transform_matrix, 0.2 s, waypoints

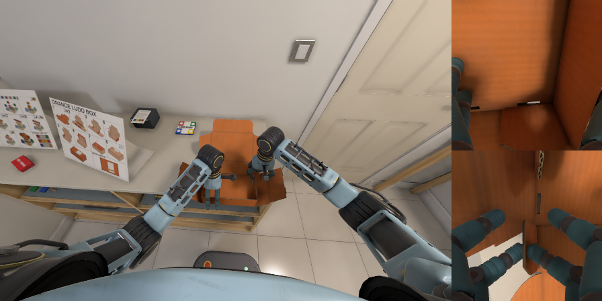R 461 -116 869, 0 0 -100, 0 100 0, 38, tips 18 -27 131, 19 27 131, -19 7 126, -19 -8 127. L 383 72 824, -15 0 -99, -99 -2 15, 112, tips 18 66 131, 19 -66 131, -19 -66 131, -19 67 131. Base. Head 4 52. Camera 126 5 1447, 62 4 -78, 7 -100 0
right matrix: -1.000 0.002 0.000 0.461 0.002 1.000 0.000 -0.116 0.000 0.000 -1.000 0.869; gripper: 0.038; thumb: 0.018 -0.027 0.131; index: 0.019 0.027 0.131; middle: -0.019 0.007 0.126; ring: -0.019 -0.008 0.127
left matrix: 0.020 -0.989 -0.146 0.383 -1.000 -0.019 -0.004 0.072 0.001 0.146 -0.989 0.824; gripper: 0.112; thumb: 0.018 0.066 0.131; index: 0.019 -0.066 0.131; middle: -0.019 -0.066 0.131; ring: -0.019 0.067 0.131
base: 0.000 0.000 0.000
head: 0.069 0.902

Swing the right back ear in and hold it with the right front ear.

right matrix: -1.000 0.003 0.000 0.463 0.003 1.000 -0.001 -0.116 0.000 -0.001 -1.000 0.869; thumb: 0.018 -0.028 0.131; middle: -0.019 -0.005 0.119; ring: -0.019 0.003 0.121
left matrix: 0.016 -0.985 -0.174 0.380 -1.000 -0.015 -0.006 0.073 0.004 0.174 -0.985 0.818; thumb: 0.018 0.064 0.132; index: 0.019 -0.064 0.132; ring: -0.019 0.066 0.132
head: 0.074 0.899
